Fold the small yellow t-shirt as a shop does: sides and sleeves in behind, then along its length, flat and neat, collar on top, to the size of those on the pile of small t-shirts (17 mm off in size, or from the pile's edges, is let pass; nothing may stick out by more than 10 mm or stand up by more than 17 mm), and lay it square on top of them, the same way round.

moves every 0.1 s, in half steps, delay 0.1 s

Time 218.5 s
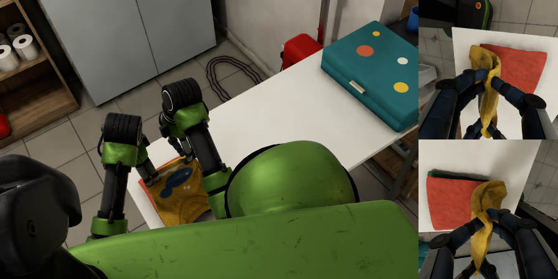C554 R457737403512595473572473436001t500487644i512505647m488505647e494713334 L432737388519596479451528582002t500511644i512492646m488493647e415709306

R486508517 L486506517
R486506519497502497500 L484508517497500497500
R486508517 L486508517
R486508517497500497500 L486508517497500497500
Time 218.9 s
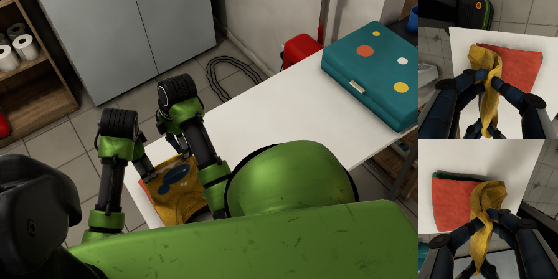C554 R454738407513595471571470436001t500487644i512505647m488505647e492711338 L430738391520595477451530582002t500511643i512492646m488493647e414707309

R486508517 L486510517
R486508516 L486508516496500499500
R489506514498500500500 L489506512
R492504509 L492504509498500500500
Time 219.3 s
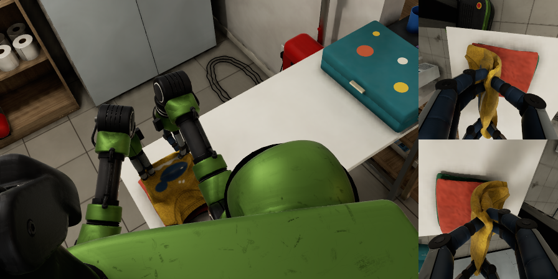C554 R452740410515594469571468437001t500487644i512505647m488505647e490709341 L428740395521594475451533581002t500511643i512492646m488492647e413705312

R495504505 L495502505
L497502503500500498500
L498500500
hold
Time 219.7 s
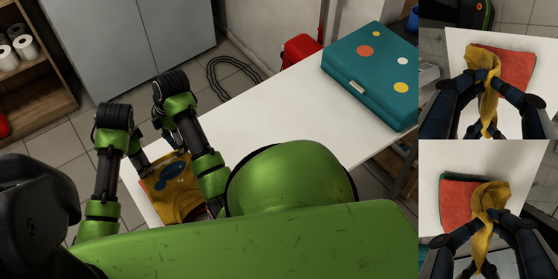C554 R451741412515594468571467437001t500487644i512505647m488505647e489708343 L427741396522594474451534581002t500510643i512492646m488492647e413704314

hold
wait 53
R501496496 L501496496
R504492493 L504492493
R506490489 L504488489
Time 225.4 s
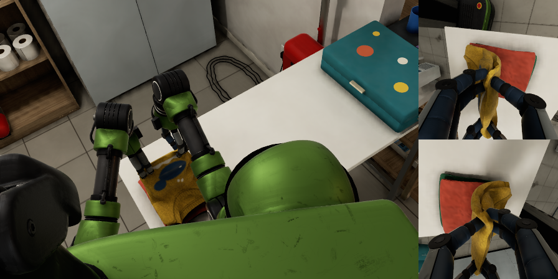C554 R451741412515594468571467437001t500487644i512505647m488505647e489708343 L427741396522594474451534581002t500510643i512492646m488492647e413704313

R507486485502500500500 L507486485502500502500
R510482480 L510484482503500503500
R513480476504500501500 L513480478
R513478476 L513478476503500503500
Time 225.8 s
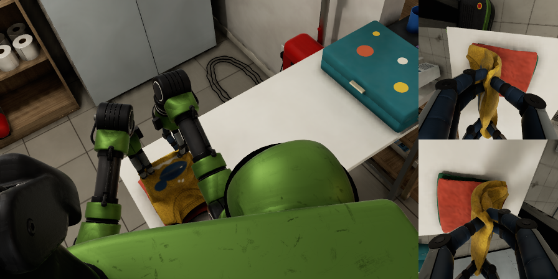C554 R452739410515594469571468437001t500487644i512505647m488505647e490709341 L428739395521594475451533581002t500510643i512492646m488492647e413705312

R513476476503500503500 L513476476
R514476474503500503500 L513476476
R516478475 L513478476504502501500
R516478475504500501500 L513478476
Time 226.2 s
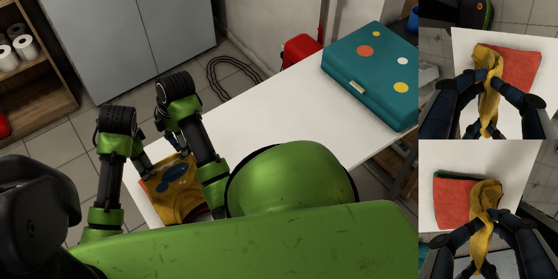C554 R454735406513595471571471436001t500487644i512505647m488505647e491711338 L430735391520595477451531581002t500511643i512492646m488492647e414707310

R516478475 L514478474503500503500
R514478474503500503500 L513478476503500503500
R514476474 L514478474
R514478474503500503500 L513478476503500503500
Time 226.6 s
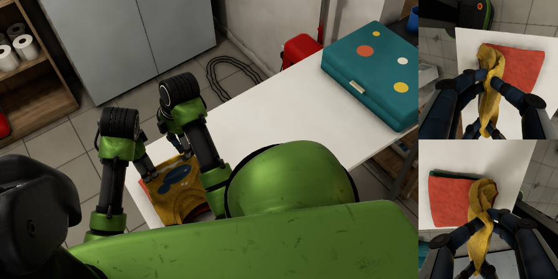C554 R457732402512595473571473436001t500487644i512505647m488505647e493713335 L433732387519596479450528582002t500511643i512492646m488492647e415708307

R516478475 L514478474
R516480475503502503500 L514480474503500503500
R516480473 L516480475
R516480473503500503500 L516480475503500503500
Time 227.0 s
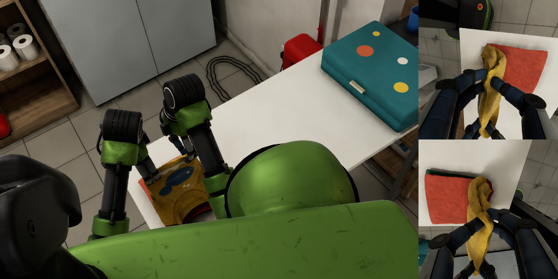C554 R460728398511596475572475435001t500487644i512505647m488505647e495714332 L435728384518597481450526583002t500511643i512492646m488493647e416709305

R514478474 L514480474
R513482476504500501500 L511482478
R510484480 L510484482502502500500
R508488483502500500500 L509488486
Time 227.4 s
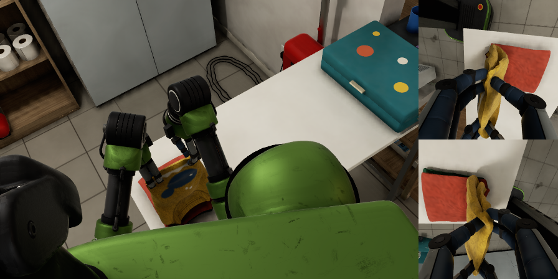C554 R462725394509597477572477434001t500487644i512505647m488505647e496715329 L437725380516597482449524583002t500511643i512492646m488493647e418710303

R507490487 L507490487502500500500
hold
hold
hold
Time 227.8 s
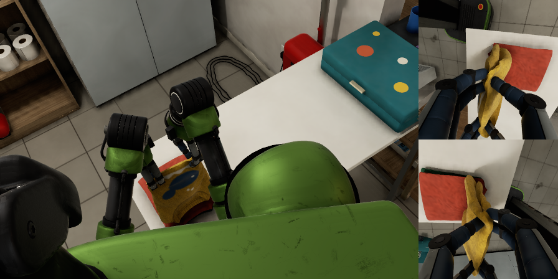C554 R463724392509597478572478434001t500487644i512505647m488505647e497716328 L439723378516597483450523583002t500511643i512492646m488493647e418711302

R498498498
hold
hold
hold
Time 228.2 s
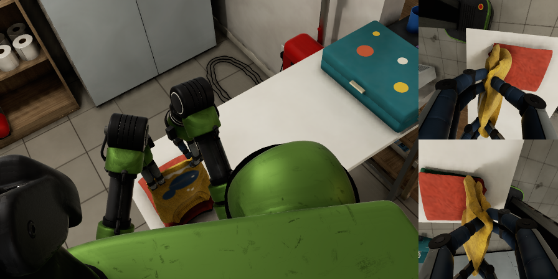C554 R463724392509597478572478434001t500487644i512505647m488505647e497716328 L439723378516597483450523583002t500511643i512492646m488493647e418711302

hold
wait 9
R504496489502500500500 L503496488502500500500
R509492479 L509492479503500503500
R512490474503500503500 L512490474
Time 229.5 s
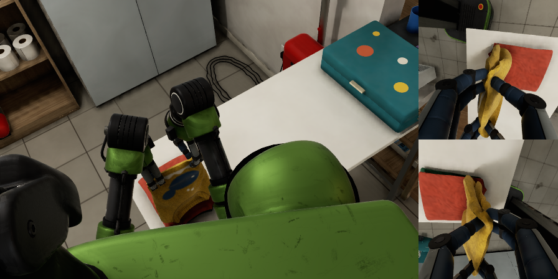C554 R464723391509597478572478434001t500487644i512505647m488505647e497716328 L439723377516597484449522583002t500511643i512492646m488493647e418711302

R512488472503500503500 L513490470503502503500
R512490472503500503500 L512492472503502503500
R512492472 L512492472
R512494472503500503500 L512494474504500501500
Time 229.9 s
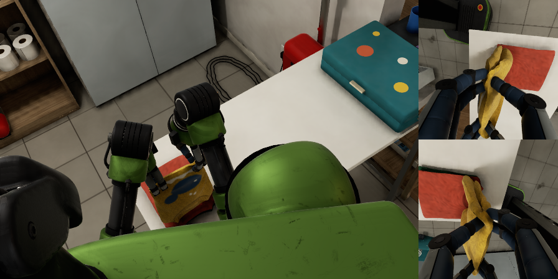C554 R466722387507598480573481434001t500487644i512505647m488505647e499717324 L441722373514598486450520584002t500511643i512492646m488493647e419712299

R512494472 L512494472
R512496472503500503500 L510496471503500503500
R512496472 L510496471
R512498474504500501500 L512496472503500503500
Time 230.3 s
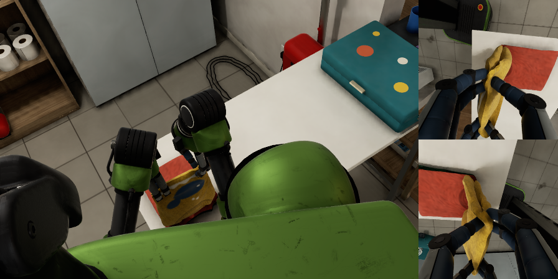C554 R468721383506598482573483434001t500487644i512505647m488505647e501719320 L443721368513598488449517584002t500511643i512492646m488493647e420713295

R512498474504500501500 L512498474
R510498471 L512500472503500503500
R511500470502500502500 L512500472
R513502468 L511502468
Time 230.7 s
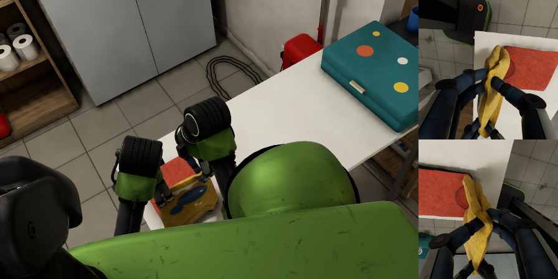C554 R470721378505598484573485433001t500487644i512505647m488505647e502720315 L445721364512599489449515585002t500511644i512492646m488493647e420715292

R515504468502502500500 L511504468502500500500
R513504468502502500500 L513504466
R513506468502500500500 L513506468502500500500
R512506472 L513508470
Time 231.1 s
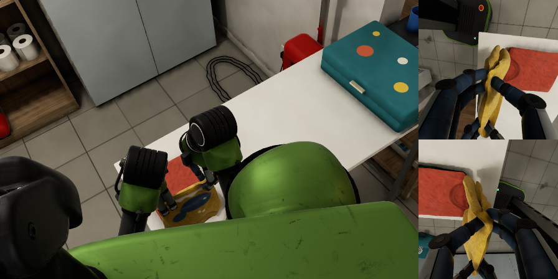C554 R472722373504599485573486433001t500487644i512505647m488505647e505721310 L448722359511599491449514585002t500511644i512492646m488493647e420716288

R512508474502500500500 L509508475502500502500
R508508481503500503500 L506510481
R505510485 L505510485502500500500
R502512492 L502512490
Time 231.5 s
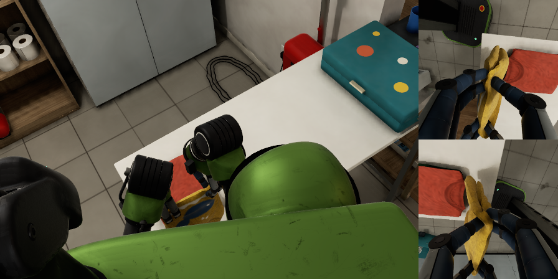C554 R474723370504599486573488433001t500487644i512505647m488505647e507722304 L449724355510599491449513585002t500511644i512492646m488493647e420717285

R499516496 L499514496
R498518500498500498500 L498518500
R496520499 L496520499498500500500
R496520501 L496520501
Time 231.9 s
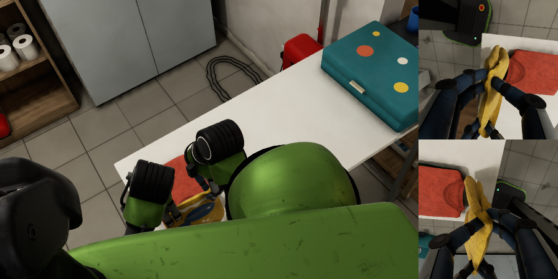C554 R474726369504599486573487433001t500487644i512505647m488505647e508722301 L449726355511599492449513585002t500511644i512492646m488493647e419718283

R496518501 L496518501
R495512505498500500500 L493514505498500498500
R492510509 L492510509
R488506516497500497500 L488506516498500498500
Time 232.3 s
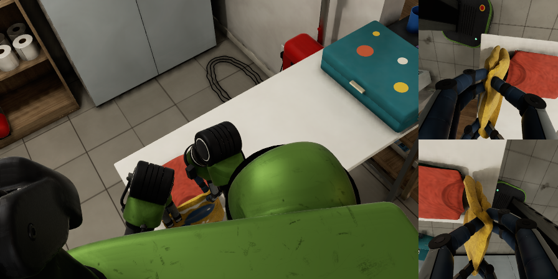C554 R473729370505599485573486433001t500487644i512505647m488505647e508722300 L449729356511599490449514585002t500511644i512492646m488493647e418718282

R485506521 L487504522
R484504527 L484504527496500499500
R484504529498502500500 L481504531
R483504533498502500500 L481504533497500497500
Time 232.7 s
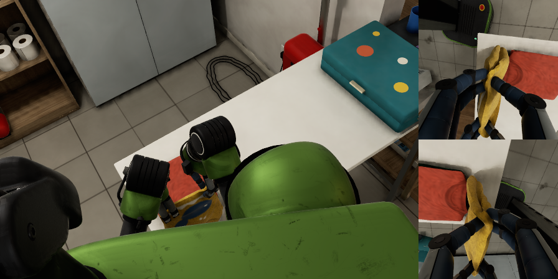C554 R471731374506598483573484434001t500487644i512505647m488505647e506722305 L446731360512599488449516584002t500511644i512492646m488493647e418718284

R480504535497500497500 L480504535
R480504535 L481504533498500498500
R481504533498500498500 L481504531498500498500
R484504529498500498500 L482504529
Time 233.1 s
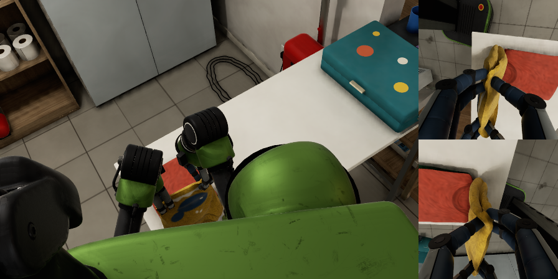C554 R468732380507598481573482434001t500487644i512505647m488505647e504721311 L443732366514598487449518584002t500511643i512492646m488493647e417716288

R484504527 L482506529498500498500
R484506527497500497500 L484508527497502497500
R484506527 L484508529497500497500
R484508529497500497500 L485508530497500497500
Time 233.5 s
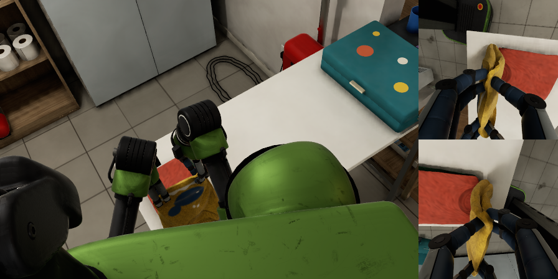C554 R465733386508597479572480434001t500487644i512505647m488505647e501720316 L440733371515598485450521584002t500511643i512492646m488493647e417715292

R484508529496500499500 L484508527497500497500
R486508528497500497500 L484506527
R486508526 L484508525497500497500
R487508524497500497500 L487508524
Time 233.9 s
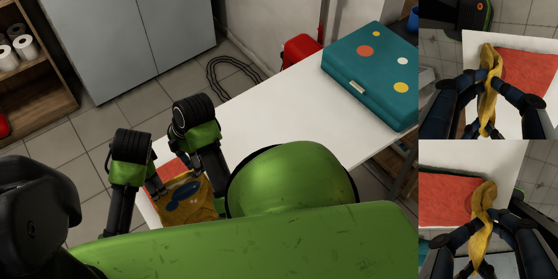C554 R463735391510597477572477435001t500487644i512505647m488505647e499718322 L438734377516597483450523583002t500511643i512492646m488493647e416714296

R487508524 L487508524497500497500
R487506524497500497500 L487508524
R487508522 L485508521497500497500
R487506522498502498500 L487506522
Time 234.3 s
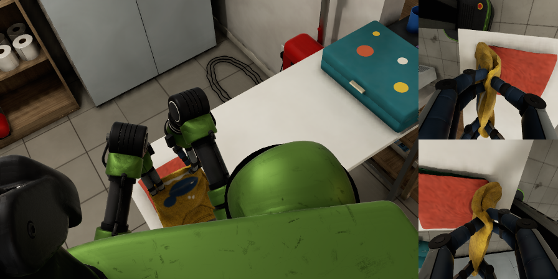C554 R461736395511596474572474435001t500487644i512505647m488505647e497717326 L436736381518596480450526583002t500511643i512492646m488492647e416712300

R488508520498502498500 L488508520497500497500
R488506520497500497500 L488508520
R488508520 L486508519497500497500
R488508518496500499500 L488506518
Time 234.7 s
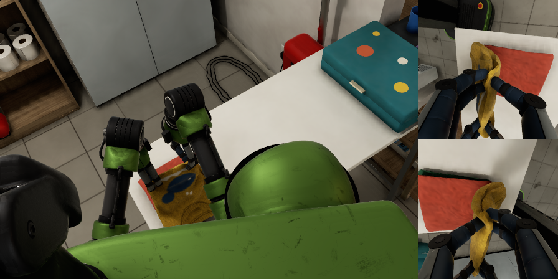C554 R458738399513595472571472436001t500487644i512505647m488505647e495715330 L434738385519596478450528582002t500511643i512492646m488492647e415710303

R488508518 L488508518497500497500
R488508518497500497500 L488508516
R488508516 L488508518498500498500
R488506516498500498500 L488508516498500498500
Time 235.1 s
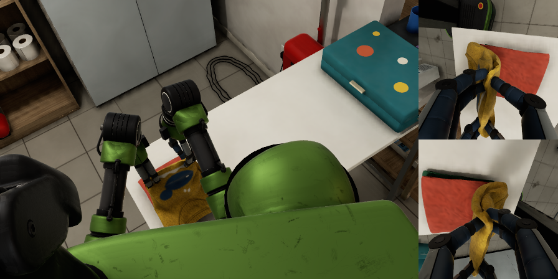C554 R457740403514594470571470436001t500487644i512505647m488505647e494713333 L432739389520595476451531581002t500511643i512492646m488492647e415709306

R489508514498500498500 L488508516497500497500
R491508514497500497500 L489508514
R491506512 L491506512496500499500
R494504509 L492504509498500500500
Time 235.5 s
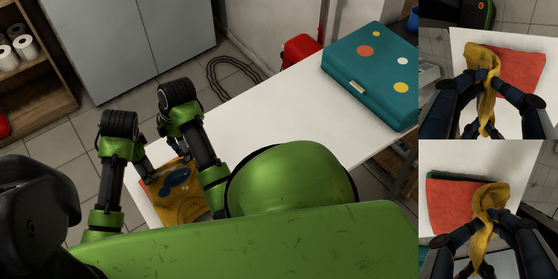C554 R455741406515594469570467437001t500487644i512505647m488505647e492711337 L430741392522594474451533581002t500510643i512492646m488492647e414707309

hold
hold
hold
L501498496
hold
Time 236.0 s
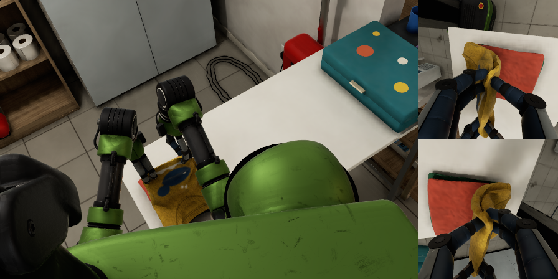C554 R454742407515594468570467437001t500487644i512505647m488505647e491711338 L429742393522594474451534581002t500510643i512492646m488492647e413706310

R502498500 L502500500
R502498502498500500500 L502500502
R503498507 L503500505498500498500
R501500506 L503498507
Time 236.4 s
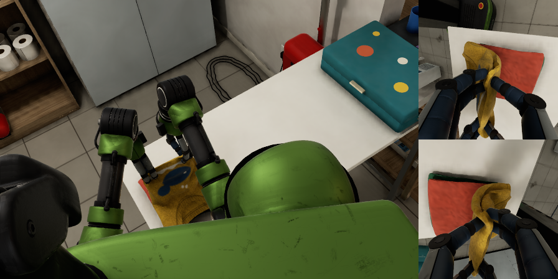C554 R454742407515593468570467437001t500487644i512505647m488505647e491711338 L430742393522594474451534581002t500510643i512492646m488492647e414706311

R500500508 L501498506
R501500506 L499500506
R498500508498500498500 L499502506
R496502507 L496502507498500500500
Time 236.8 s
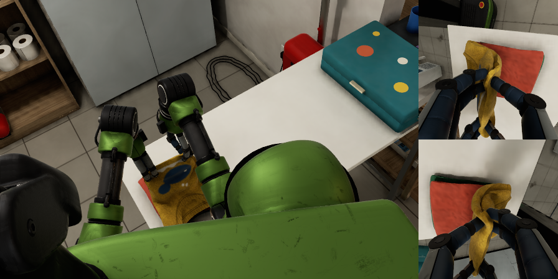C554 R455742409516593467570466438001t500487644i512505647m488505647e491710340 L430742395523594473452535580001t500510643i512492646m488492647e414705312

R496504509 L496504509
R494508511498502498500 L494508511497500497500
R491514512497502497500 L491514512
R489520512 L489518512497500497500
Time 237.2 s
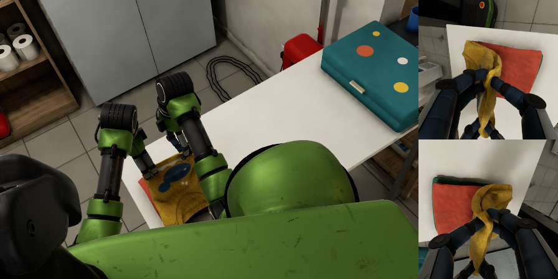C554 R454743411517593466570464438001t500487644i512505647m488505647e490708342 L429743397523593471452537580001t500510643i512491646m488492647e413704314

R489522514497500497500 L487524512
R489524514 L487524514497500497500
R489524512497500497500 L487524512
R490524510 L487522512497500497500
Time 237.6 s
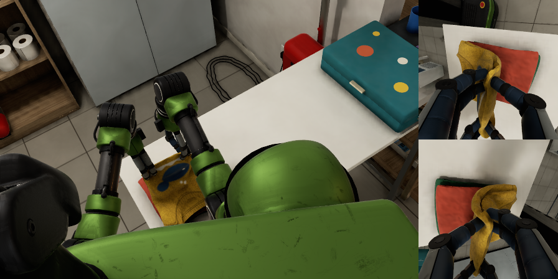C554 R452747413518591464569462438001t500487643i512505647m488505647e488706345 L427747399525592469452539579001t500510643i512491646m488492647e413702317

R490520510498500500500 L490522508
R490518508498500500500 L490518508498500498500
R492516509498500500500 L492516509
R492514507498500498500 L491516506498500498500
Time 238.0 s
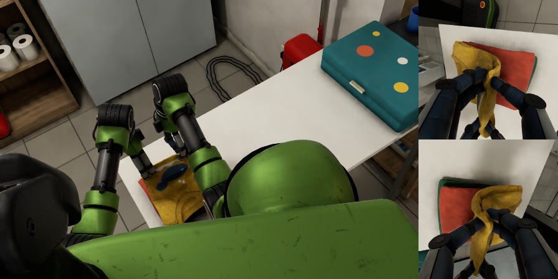C554 R450751416519590462569460439001t500487643i512505647m488505647e487704347 L426751401526591468453541578001t500510643i512491646m488492647e412700319

R493514505498500498500 L492514507
R493514505498500498500 L493514505498500500500
R495514505i500476486 L493512505498500500500
R495510505498500500500 L493510503498500498500
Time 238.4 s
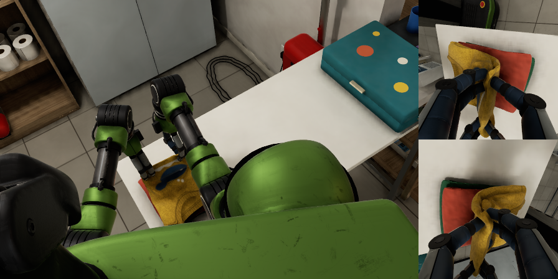C554 R449754417520590461568458440001t500488643i512505647m488505647e486703349 L424754403526590466453542578001t500510643i512491646m488492647e411699321

R498506502 L496508501
R498502500
hold
hold
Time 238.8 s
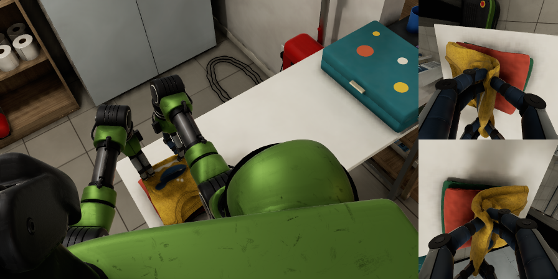C554 R449755418520589460568458440001t500488643i512505647m488505647e485702350 L424755403527590466454543577001t500510643i512491646m488492647e410698322

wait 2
Re497504503 L500496498e501502506
Re497512505 Le501510506
R500496498e497520505 Le501520506
Re496528507 Le501526506
Re496532507 Le500532508
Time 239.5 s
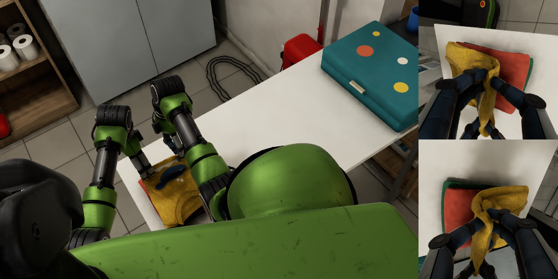C554 R449755418520589460568458440001t500488643i512505647m488505647e485704350 L424755403527590466454543577001t500510643i512491646m488492647e410700322

Re496538509 L499496496e500538508
Re496540509 Le500540510
Re494540511 Le501542513
Re494540511 Le499540512
